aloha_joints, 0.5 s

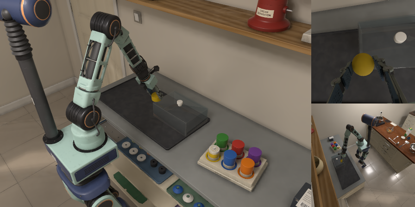R joints -8 26 11 123 -64 7 67, 536 145 968, 46 10 -88, 19 -98 -1, 56. Torso joints 412. Base. Camera -310 -869 1865, 52 62 -59, 75 -66 -5
[-0.142, 0.451, 0.185, 2.153, -1.109, 0.131, 1.174, 0.41, 0.412, 0.000, 0.000, 0.000]

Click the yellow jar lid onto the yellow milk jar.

[-0.375, 0.404, -0.374, 2.299, -1.090, -0.104, 1.227, 0.34, 0.412, 0.000, 0.000, 0.000]
